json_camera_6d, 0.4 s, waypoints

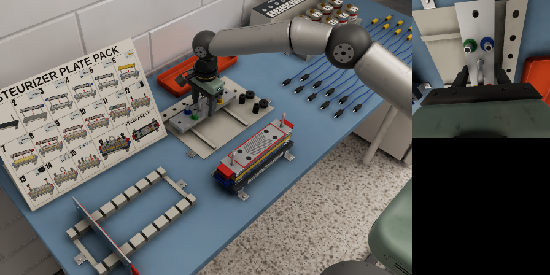R -7 -95 1206, -4 68 73, -70 -54 47, 58. Base. Camera 1724, 4 -68 -73
{"arm": {"position": [-0.007, -0.095, 1.206], "rotation": [-0.715, 0.495, -0.493, -0.698, -0.542, 0.468], "gripper": 0.058}, "base": [0.000, 0.000, 0.000]}

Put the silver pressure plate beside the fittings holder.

{"arm": {"position": [-0.008, -0.087, 1.215], "rotation": [-0.715, 0.494, -0.494, -0.698, -0.542, 0.467], "gripper": 0.048}, "base": [0.000, 0.000, 0.000]}
